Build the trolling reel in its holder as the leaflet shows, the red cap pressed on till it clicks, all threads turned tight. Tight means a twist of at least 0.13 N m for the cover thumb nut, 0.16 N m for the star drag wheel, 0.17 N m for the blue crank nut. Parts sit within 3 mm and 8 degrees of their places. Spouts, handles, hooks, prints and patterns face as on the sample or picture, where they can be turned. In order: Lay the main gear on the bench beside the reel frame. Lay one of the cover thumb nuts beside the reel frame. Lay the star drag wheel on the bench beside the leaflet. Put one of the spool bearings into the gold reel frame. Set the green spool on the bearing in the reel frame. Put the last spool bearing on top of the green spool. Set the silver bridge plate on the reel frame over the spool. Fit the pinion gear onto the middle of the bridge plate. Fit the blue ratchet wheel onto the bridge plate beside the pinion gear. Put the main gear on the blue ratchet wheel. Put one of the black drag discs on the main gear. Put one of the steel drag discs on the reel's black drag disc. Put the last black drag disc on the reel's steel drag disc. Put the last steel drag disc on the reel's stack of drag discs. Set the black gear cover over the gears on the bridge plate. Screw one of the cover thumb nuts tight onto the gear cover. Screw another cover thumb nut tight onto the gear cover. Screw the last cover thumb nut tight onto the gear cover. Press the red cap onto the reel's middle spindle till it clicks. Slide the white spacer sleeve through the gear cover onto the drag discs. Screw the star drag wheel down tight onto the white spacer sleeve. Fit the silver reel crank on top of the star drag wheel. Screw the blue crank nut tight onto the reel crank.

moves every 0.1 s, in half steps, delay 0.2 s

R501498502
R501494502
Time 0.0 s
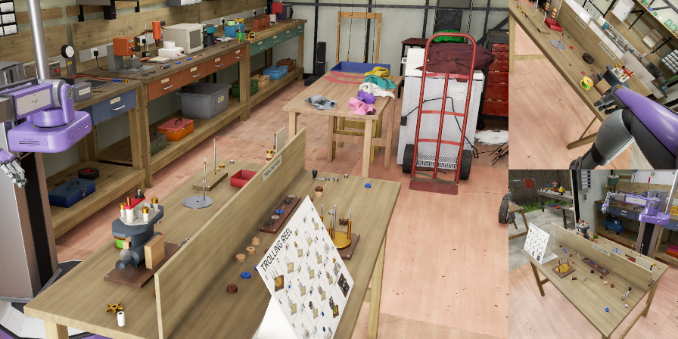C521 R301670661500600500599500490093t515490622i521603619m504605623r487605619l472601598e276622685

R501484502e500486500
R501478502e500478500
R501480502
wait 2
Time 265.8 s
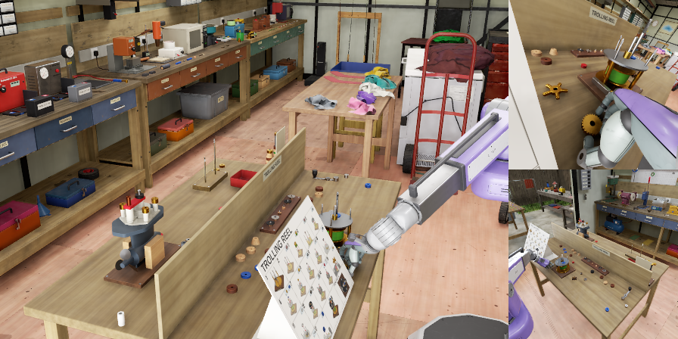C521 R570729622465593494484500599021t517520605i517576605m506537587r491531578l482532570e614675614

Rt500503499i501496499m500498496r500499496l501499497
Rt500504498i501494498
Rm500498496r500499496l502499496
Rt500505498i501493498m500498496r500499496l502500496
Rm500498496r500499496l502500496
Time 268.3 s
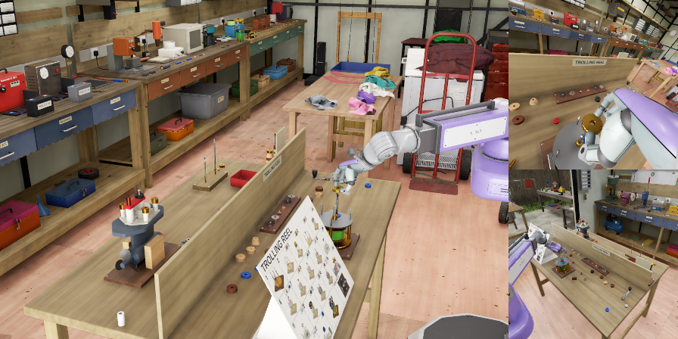C521 R569679663467594488468501595011t517525604i517569605m507532570r492529565l483531557e621632653

hold
hold
hold
R502506501499500502500
R501512503
R501514503
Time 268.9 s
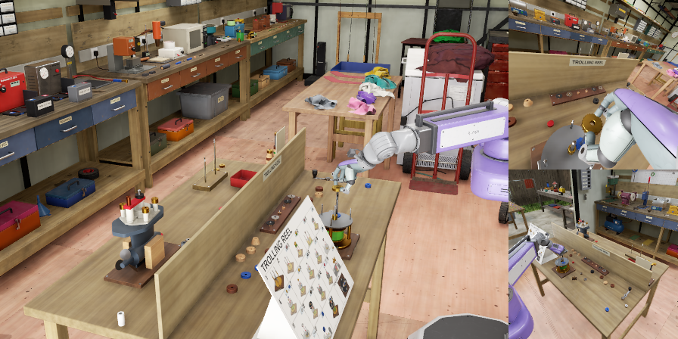C521 R570681667467594488467500594011t517525604i517569605m507532570r492529565l483531557e622634658

R502510501
R502506501
hold
hold
hold
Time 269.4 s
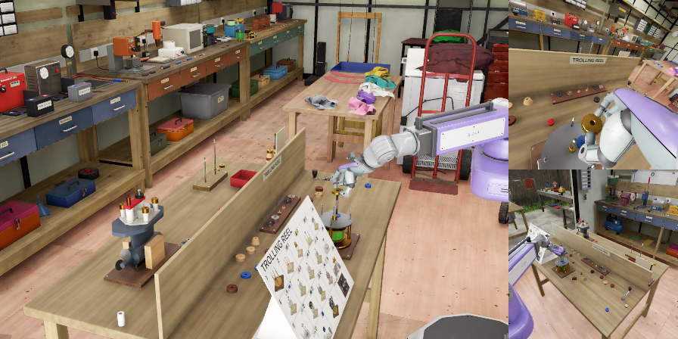C521 R570684667466593488467500594011t517525604i517569605m507532570r492529565l483531557e622636658

R502520501
R502542501
R502558501
R501560503
R502562504
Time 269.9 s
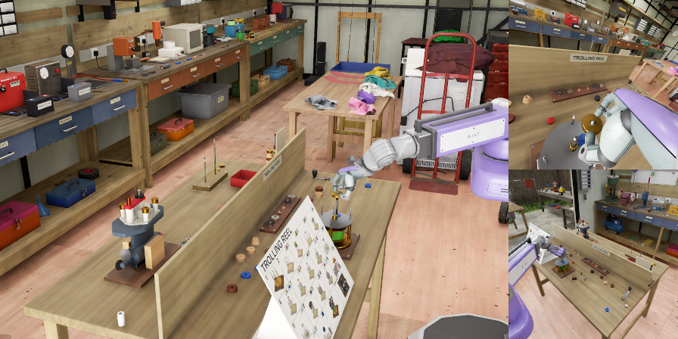C521 R570688667466593488467500594011t517525604i517569605m507532570r492529565l483531557e622639658

R501558503
R502544501
R502528501
R502514501
Rt502506498i501496498
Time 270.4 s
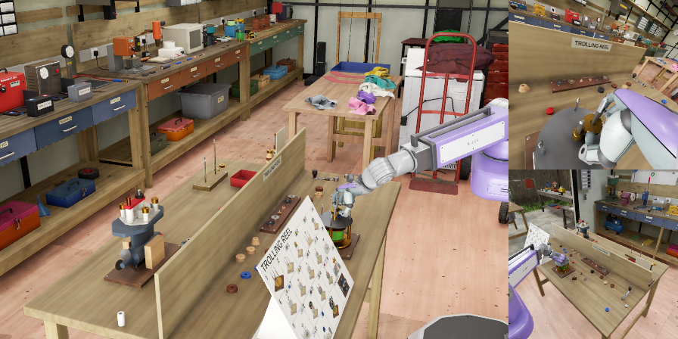C521 R570702667466593488467500594010t517525604i517569605m507532570r492529565l483531557e622651658

Rt501506498i501495498
Rt501507498i501494498
Rt500508498i501493498
Rt500505498i501495498
Rt500502500i500499500r500500499
Rt500499500i500501500r500500501
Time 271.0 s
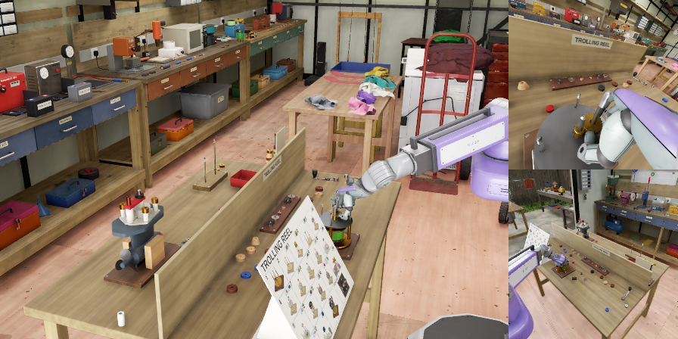C521 R570704667466593488467500594011t518525604i517570605m507532570r492529565l483531557e622653658

Rr499500500
Rt500498500i500501500r500500499
Ri500501500r500500499
Rt499496501i499504500
Rt498494502i499506500m500501506r500500503l500500502
Rt498494502m500502510r499501505l499500509
Rt498495501m500502511r499501506l499500506
Rm499502510l499501509
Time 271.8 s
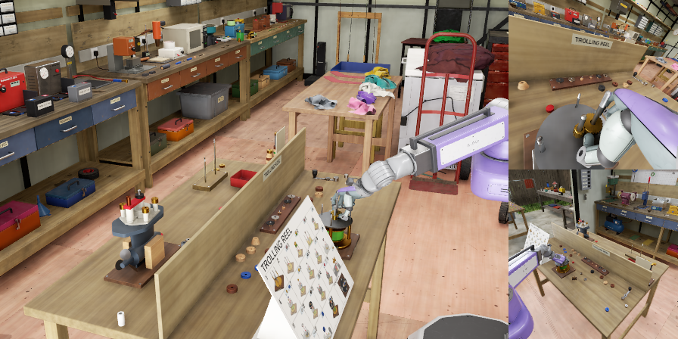C521 R570704667466593488467500594018t518521605i517574605m507533571r493529566l483531557e622653658

Rt498499500m499502507r500501503
Rr500501503l500501506
Rt498501499m500501502r500501503
Rr499501503
Rt498502499l501501502
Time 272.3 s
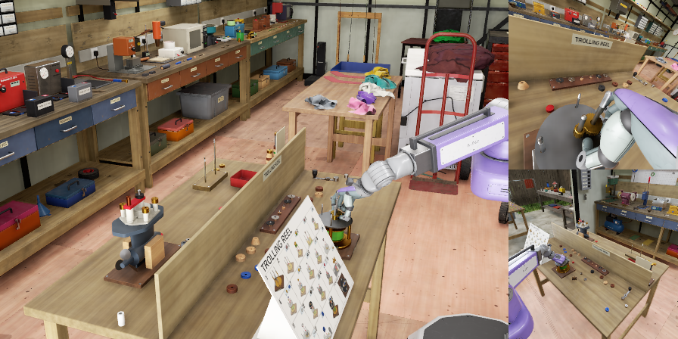C521 R570704667466593488467500594025t516516607i516577605m506536586r492531575l482532568e622653658

R502482504r500500502
R502458504t499501499
R501432503
R502418501t501500500
R497412505
R489414514501500498500t501500500
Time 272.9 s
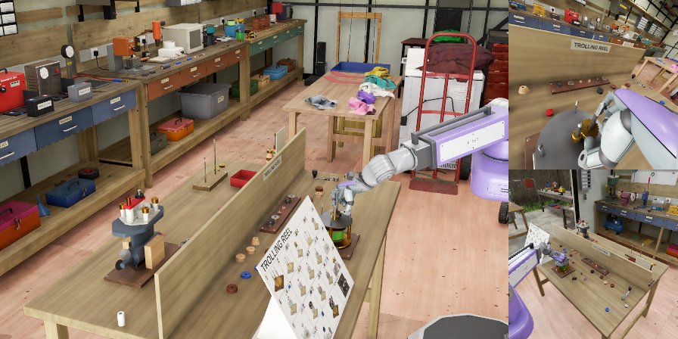C521 R570697668466593488467500594023t515519606i516577605m506536586r492532579l482532570e622647658

R468438534504504493500
R446472559505508487500t501503499i501497499m500500499r500499498l500500499
R432510576507510481500t500501499i500498500m500501501r500500499l500500501
R430534582506510478500t500502500m500500501l500500501
R436548581507512476500t500504499i500496499m500500499r500500498l501500499
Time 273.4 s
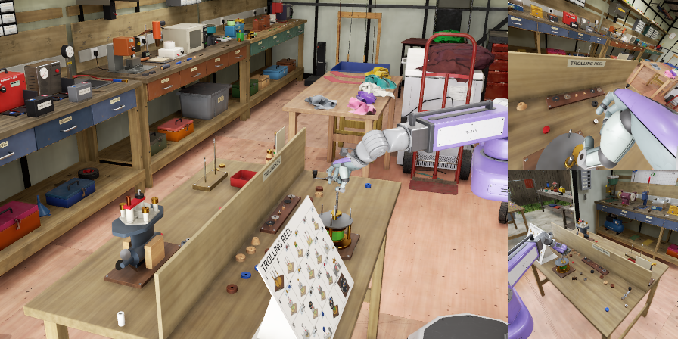C521 R564681674470595491469500595022t516519606i516577605m506536586r492531578l482532570e615633662

R441554584506512478500t500501500i500499500m500500501r499500500l501500500
R448552588505510480500t501503499i501497499m500500499r500499498l501500499
R455546592504508481500t501498500i500501501m500500501r500500501l500500501
R463540597505508484500
R471532604504506489500
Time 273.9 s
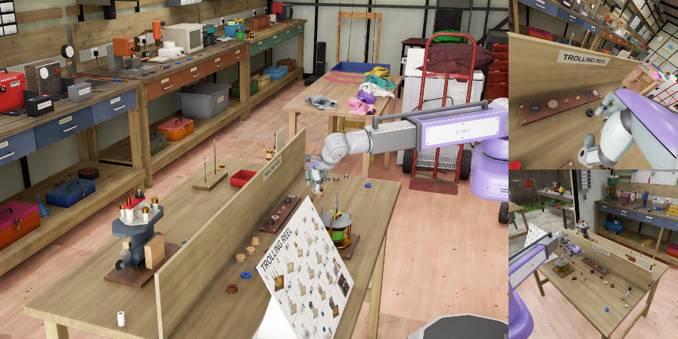C521 R549692694489599497478501598017t516523605i517574605m506536586r491531578l482532570e589640674

R476530607502504492500t500499500
R479532606
R475540601502502497500
R472546595
R472546579
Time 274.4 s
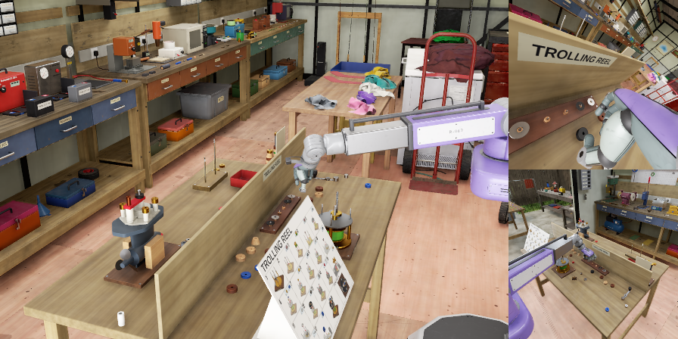C521 R542702719499600499482501598019t517521605i517575605m506536587r492531578l482532570e576648694

R478540561
R486524536
R495510516
hold
R502498501
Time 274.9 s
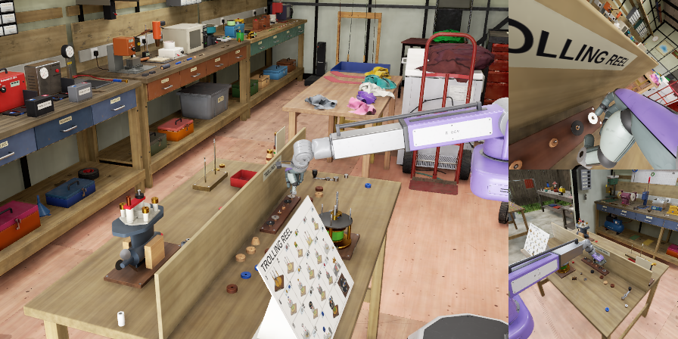C521 R535712737500600500483500599019t517521605i517575605m506536587r492531578l482532570e569657708

hold
R502502501
R500514500500502500500
R497528498
R494538499
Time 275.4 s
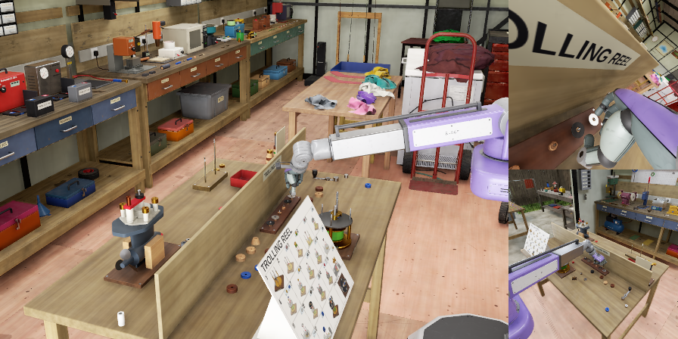C521 R535713737500600500483500599019t517521605i517575605m506536587r492531578l482532570e568658709

R497538498
R500534500
R502526501
R502514501
hold
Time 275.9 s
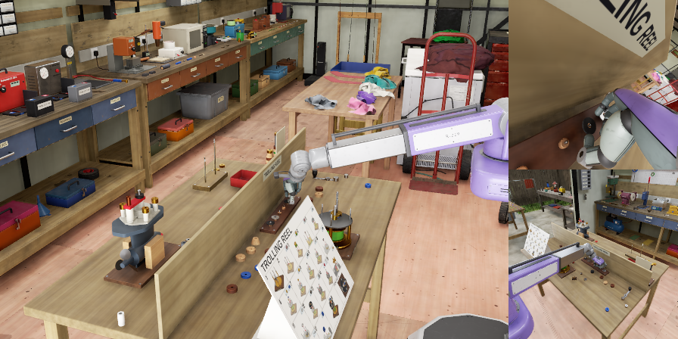C521 R534722737500600500484500599019t517521605i517575605m506536587r492531578l482532570e567665708

hold
Rt500502499i500498500
Rt500505499i500494500
Rt500508499i501491499
Rt500506500i500499500
Rt500502499i500498499m500500498r500499497l501500499
Rt500497500i500498500m500501500r500500499l500501500
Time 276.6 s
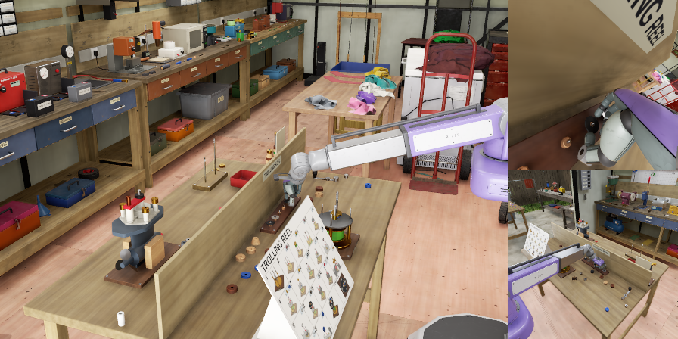C521 R534724737500600500484500599012t517525604i517570605m506536587r492531578l482532570e566667708

Rt500499500i500495500
Rt500503501r500500501
Rt500504500i500497500m500500501
Rt500502500i500499500l501500501
Rt501501499i501497499m500499499r500500498l501499500
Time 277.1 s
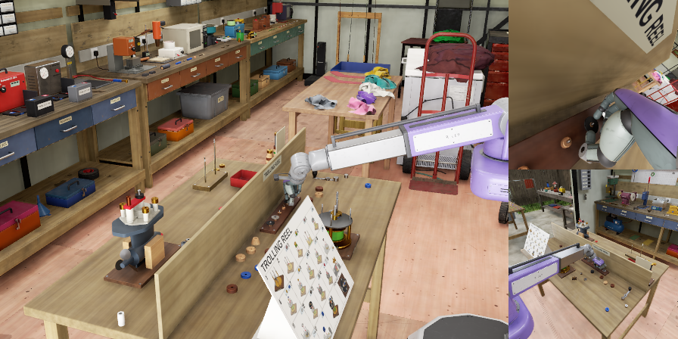C521 R534724737500600500484500599009t517527604i518566605m506537586r492531578l481533570e566667708

Rt501502499i501496498m500498496r500499496l501499497
Rl502499496
Rt500504499i501495498m500498496r500499496l502499496
Rm500498496r500499496l502499496
Rm500498496r500499496l501499496
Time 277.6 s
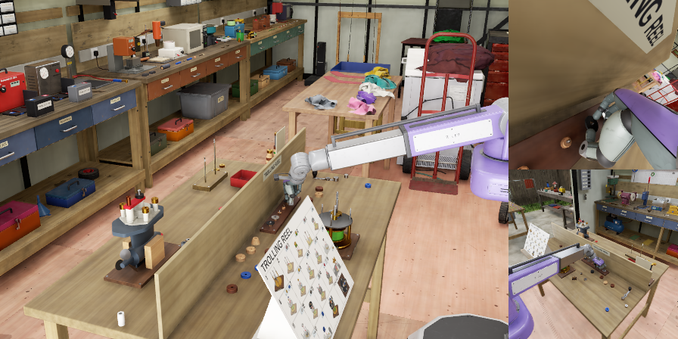C521 R534724737500600500484500599005t518529604i518564605m506535584r492531576l482532568e566667708

Rm500499496r500499496
Rm500499496r500499496l501500497
R502492501m500499496r500499496
R502482501
R502472501m500500497r500500497l500501499
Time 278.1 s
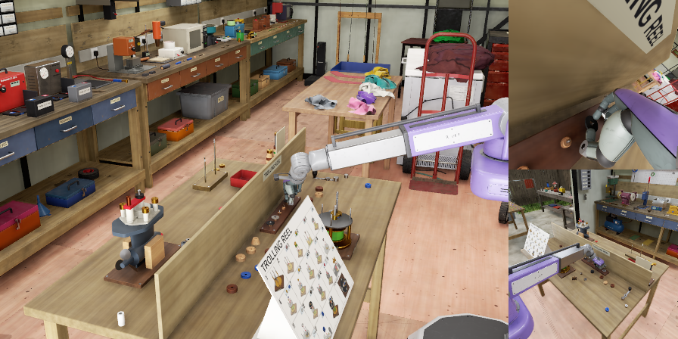C521 R534723737500600500484500599004t518530604i519565605m507533578r492529571l483530562e567667708

R502468501
R506466494
R510466483500498500500r500500497
R521460461500494500500
R534452439500486500500
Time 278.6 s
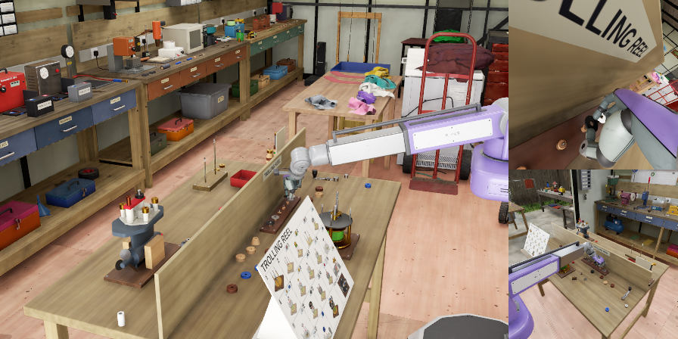C521 R534718736500600500484500599003t518530604i519565605m507532574r492529568l483531560e567662708

R548448419500478500500
R558450411500470500500
R560452410498466499500
R562450411498466499500
R558446414498472499500
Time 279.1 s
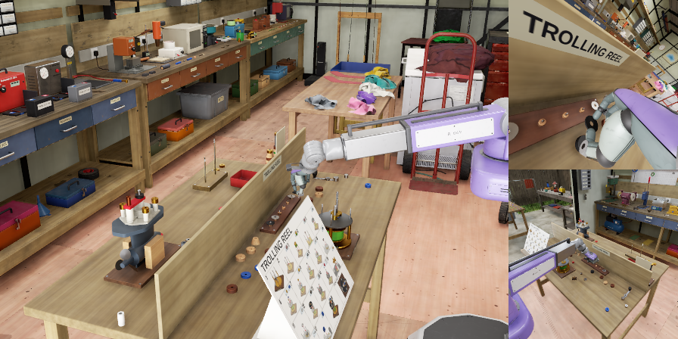C521 R542707721500600500470499595003t518530604i519565605m507532574r492529567l483531559e579652696

R554440413500480500500
R547432414
R541428415498500499500
R538426416
R538430416
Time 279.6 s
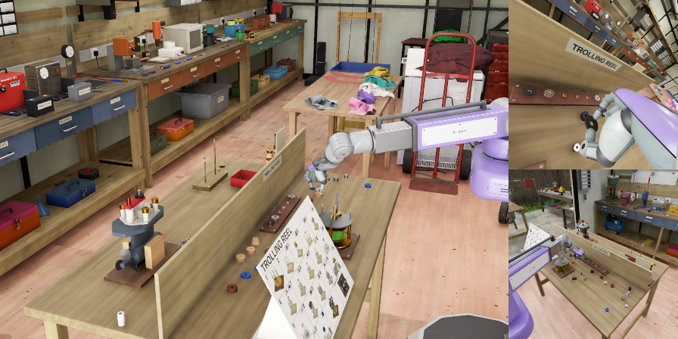C521 R556693699500600501451499587003t518530604i519565605m507532574r492529567l483531559e598641680

R541446411500494500500
R546468406500482500500
R545490417498474499500
R534506439498474499500
R521510464498480499500
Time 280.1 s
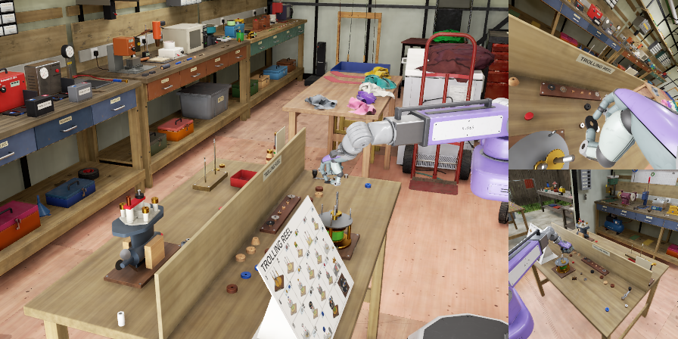C521 R564680679500600501449499586003t518530604i519565605m507532574r492529567l483531559e608629662

R509506485
hold
hold
R501500503
R501506503
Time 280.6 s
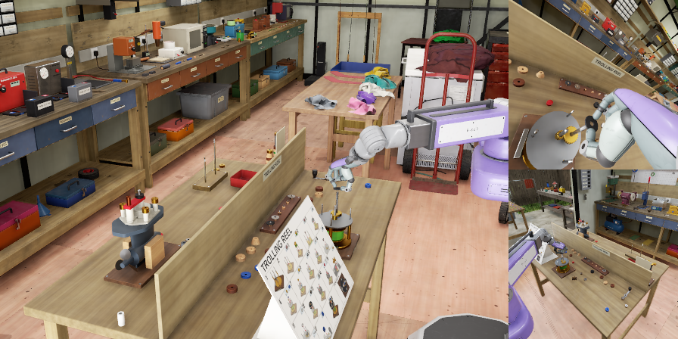C521 R571681668500600500436500577003t518530604i519565605m507532574r492529567l483531559e615630658

R500514504
R501516503
R501514503
hold
hold
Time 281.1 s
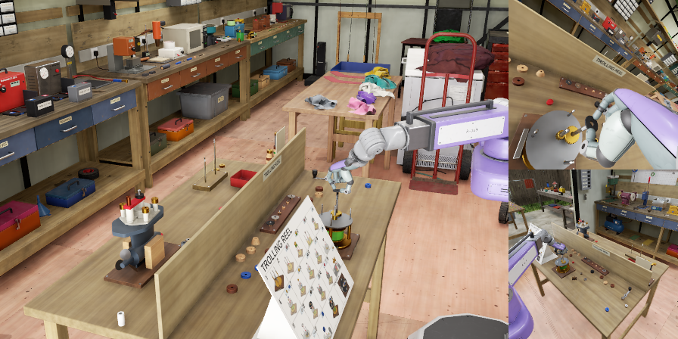C521 R570683668500600500436500577003t518530604i519565605m507532574r492529567l483531559e614632658

hold
R502518501
R502538501
R501554503
R501556503
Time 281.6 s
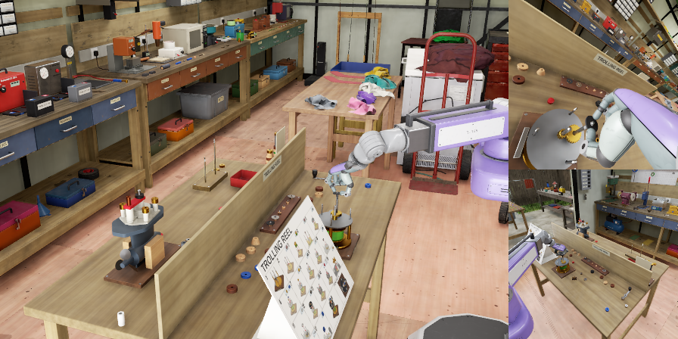C521 R570686668500600500436500577003t518530604i519565605m507532574r492529567l483531559e614633658

R502554501
R502550501
R502538501
R501524503
R501512503
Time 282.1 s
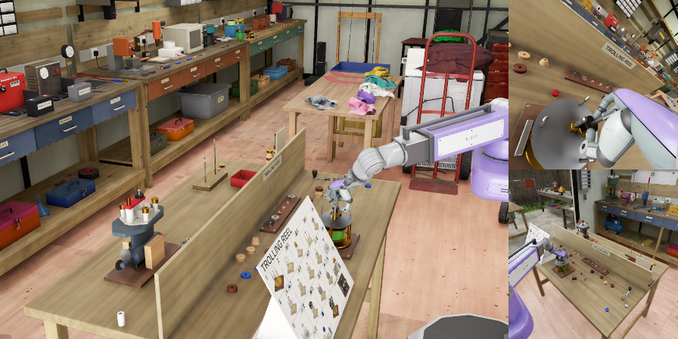C521 R570700668500600500436500577003t518530604i519565605m507532574r492529567l483531559e614645658

hold
R502502501
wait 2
Rt499501499i500497499r500500499
Rt499500500i500500501r500500499l500500499
Rt500499500i500501500r499500500l500500499
Rr499500500l500500501
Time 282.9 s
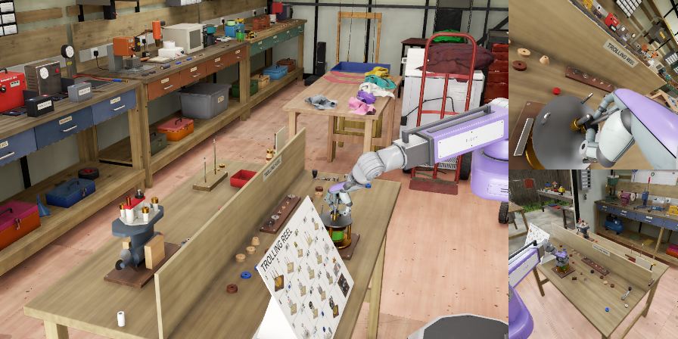C521 R570702668500600500437500577004t518530604i519564605m507532574r492529567l483531559e614647658

Rt500498500i500502500r500500501l500500501
Rt500498500r501500500
Rt499494500i499507501m500500501
Rt498491502i498511501m500502507r500500503l500500502
Rt498491502i498511501m500502509r499501507l500499506
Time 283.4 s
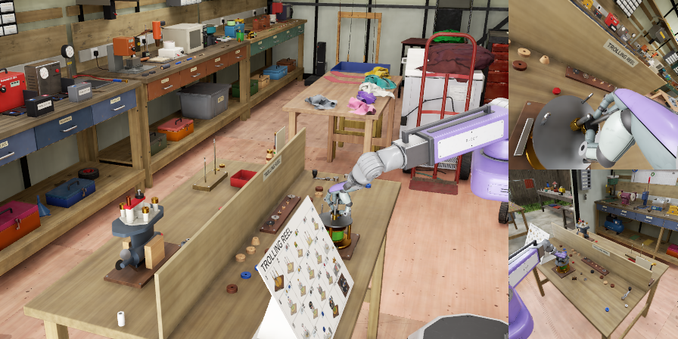C521 R570702668500600500437500577006t518528604i519566605m507532574r492529568l482531559e614647658

Rt498493500i499504500m500502508l500501507
Rm500503507r499502507l500501507
Rm500504508r500501503l500502506
Rt498499499i500499500m499504508r500501503l500500504
Rt498500498m499502504l500501502
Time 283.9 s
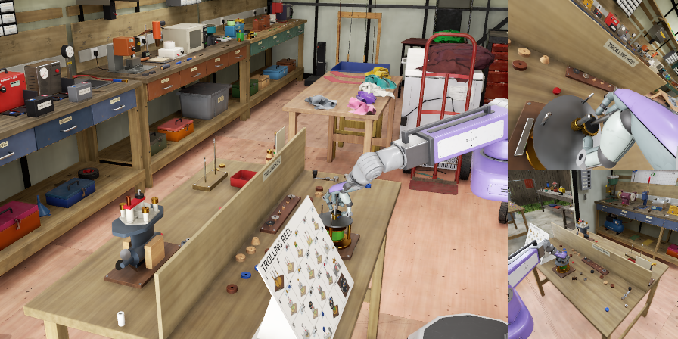C521 R570702668500600500437500577022t517518606i517576606m507535583r492530575l482531566e614647658

Rm500499499l500500502
Rt499501498
Rm500499497l500500501
hold
Rm500500499
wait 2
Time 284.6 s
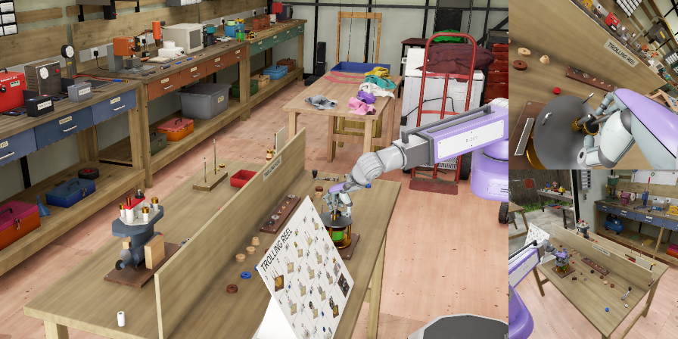C521 R570702668501600500437500577020t517520605i517575605m506537587r492531578l482532570e614647658

R503472502t499500499
R502444501
R502418501
R499410506499500502500t500499500
R494418526499502502500t501500500
R485434552500506500500
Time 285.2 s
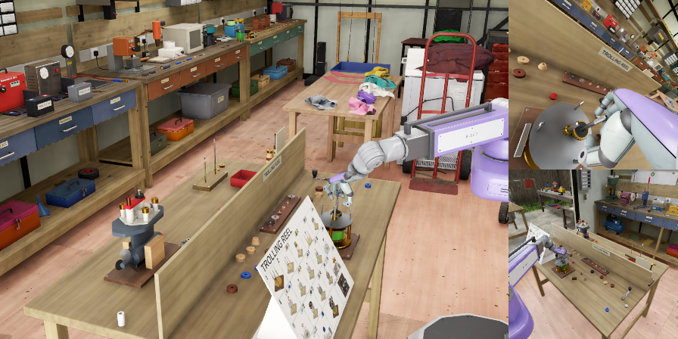C521 R570691668500600500437500577019t516521605i517575605m506537587r492531578l482532570e614640658

R473470577500514500500
R464504595500522500500
R461532600500528500500
R461546600502532501500
R462554599502532501500
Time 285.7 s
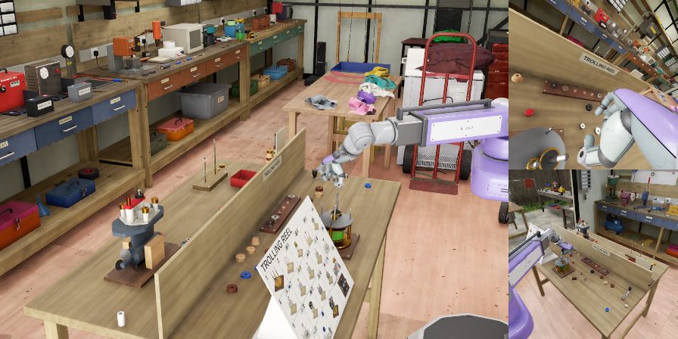C521 R564682684500600499445501584019t517521605i517575605m506537587r492531578l482532570e609631668

R464552600502530501500
R466550601500526500500
R465546602500524500500
R465544602502520501500
R467542603502518501500
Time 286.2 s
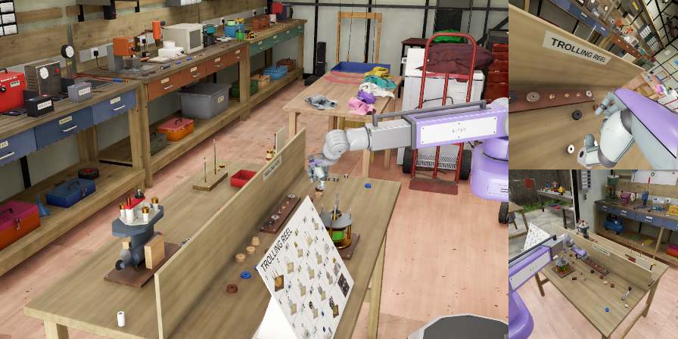C521 R555695708500600499468501595019t517521605i517575605m506537587r492531578l482532570e594641684

R466542605502516501500
R464540604502512501500
R460540602502510501500
R462538596
R468532581502504501500
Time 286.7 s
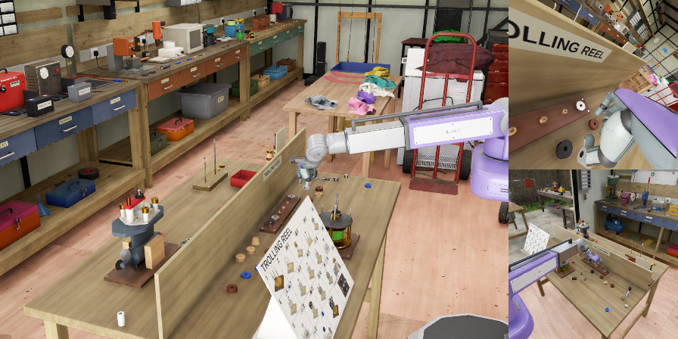C521 R546706734500600499481501598019t517521605i517575605m506537587r492531578l482532570e581650704

R478524561
R490512533
R496502514
R502498501499500502500
hold
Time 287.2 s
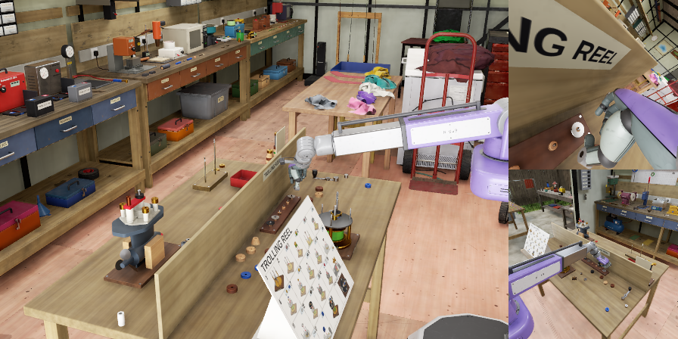C521 R539713749500600500483500599019t517521605i517575605m506537587r492531578l482532570e572657719

hold
R498512499
R495528497
R495538497
R498538496
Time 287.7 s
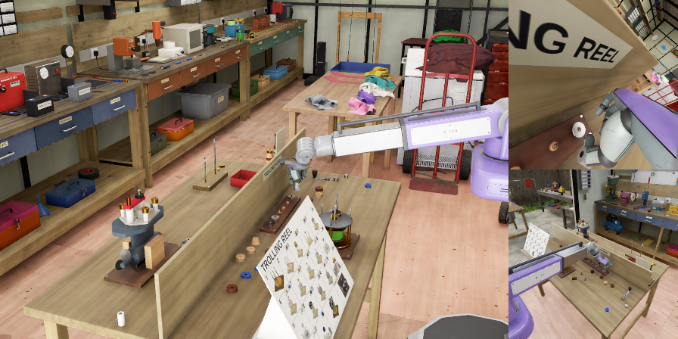C521 R539714749500600499484500599019t517521605i517575605m506537587r492531578l482532570e572658719

R499534497500500500500
R501526498
R502516501
R502506501
hold
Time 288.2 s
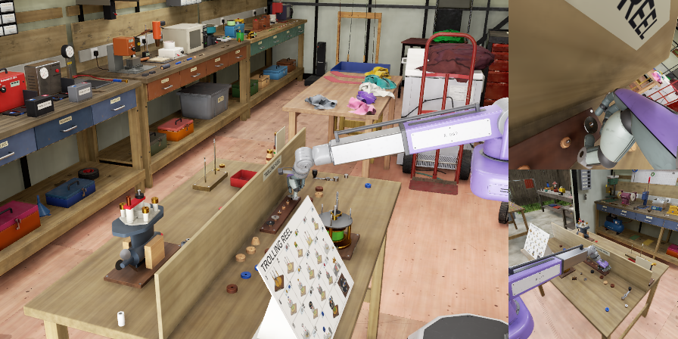C521 R538723748500600500484500599019t517521605i517575605m506537587r492531578l482532570e571666718

Rt500502500i500498500
Rt501505499i501494500
Rt501508499i501491499
Rt501509499i501495499
Rt500502500i500495500
Ri500496500
